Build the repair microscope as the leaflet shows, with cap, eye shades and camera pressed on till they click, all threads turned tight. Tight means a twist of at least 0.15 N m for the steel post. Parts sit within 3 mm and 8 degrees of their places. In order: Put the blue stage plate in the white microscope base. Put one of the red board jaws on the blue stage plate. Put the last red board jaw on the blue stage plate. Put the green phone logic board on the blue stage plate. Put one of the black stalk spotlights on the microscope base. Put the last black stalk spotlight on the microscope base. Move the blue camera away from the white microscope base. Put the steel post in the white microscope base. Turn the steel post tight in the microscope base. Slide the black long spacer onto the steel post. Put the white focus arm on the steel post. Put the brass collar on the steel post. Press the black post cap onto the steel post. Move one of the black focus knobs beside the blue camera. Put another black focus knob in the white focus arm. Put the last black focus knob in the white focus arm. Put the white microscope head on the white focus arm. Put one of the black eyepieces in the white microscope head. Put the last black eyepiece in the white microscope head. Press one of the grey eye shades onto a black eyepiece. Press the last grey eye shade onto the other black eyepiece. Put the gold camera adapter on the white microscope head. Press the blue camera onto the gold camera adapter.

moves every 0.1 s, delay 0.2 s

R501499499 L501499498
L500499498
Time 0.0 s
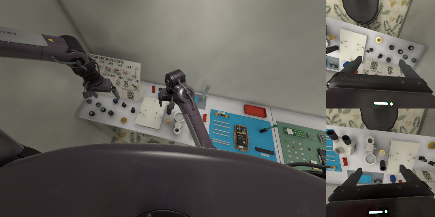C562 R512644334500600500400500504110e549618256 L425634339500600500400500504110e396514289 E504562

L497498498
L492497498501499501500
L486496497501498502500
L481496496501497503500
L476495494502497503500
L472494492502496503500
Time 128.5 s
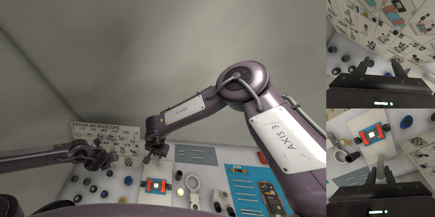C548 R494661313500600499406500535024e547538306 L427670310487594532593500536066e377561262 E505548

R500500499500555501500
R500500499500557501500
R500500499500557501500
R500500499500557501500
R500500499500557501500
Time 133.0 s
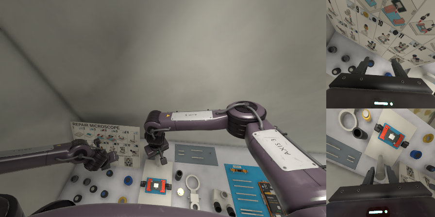C548 R494661313501600500432501427034e560563307 L427670310487594532593500536066e377560262 E505548

R501499499500443500500
R502499499500444500500
R501499499500444500500e490481501
R501499499500444500500
R501499499500444500500
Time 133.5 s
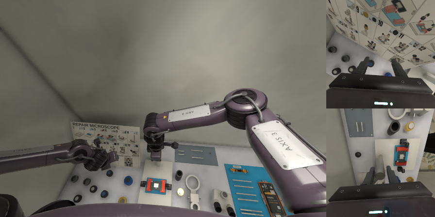C548 R494661313502600500521500402034e556554308 L427670310487594532593500536066e377561262 E505548

R501500499500444500500e487481499
R501500499500443500500
R501499499500444500500e493488499
R501499499500444500500e498495500
R501499499500444500500e499497500
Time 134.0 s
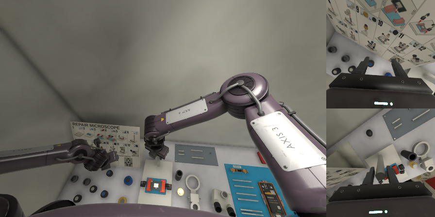C548 R494661313501600502596500472034e551544307 L427670310487594532593500536066e377560262 E505548

R501499499500444500500e500500500
R501499499500444500500e501500501
R500499499500443500500e499498500
R500499499500443500500e499499500
R501500498500444500500e500502500
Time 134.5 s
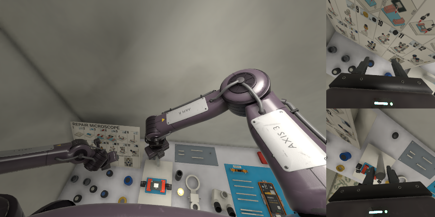C548 R494661313499600501562499578034e551543307 L427670310487594532593500536066e377560262 E505548

R501500498500444500500e501502501
R501499499500444500500e499501500
R501499499500444500500e498500500
R501500498500444500500e499501500
R501500498500443500500e498503500
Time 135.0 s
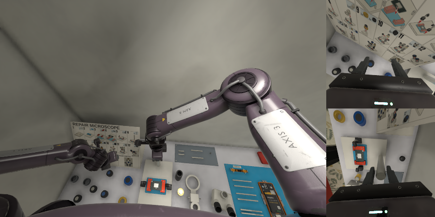C548 R493661313499600500471500596034e551543307 L427670310487594532593500536066e377560262 E505548

R502499499500444500500e494498499
R502499499500457500500
R501499499500479500500
hold
hold
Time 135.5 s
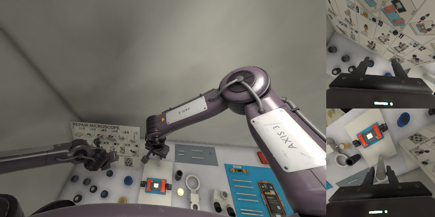C548 R494661313499600499406500534034e549541307 L427670310487594532593500536066e377560262 E505548

hold
hold
hold
R501500499
hold
hold
hold
R501499499500500500495
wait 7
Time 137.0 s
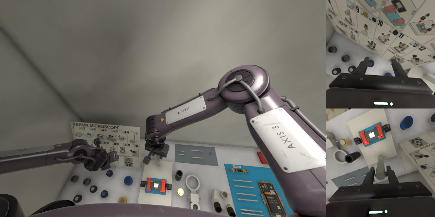C548 R494661313500600499406500534034e549541307 L427670310487594532593500536066e377561262 E505548

R501500499500500500495
hold
R501499499500500500495
hold
hold
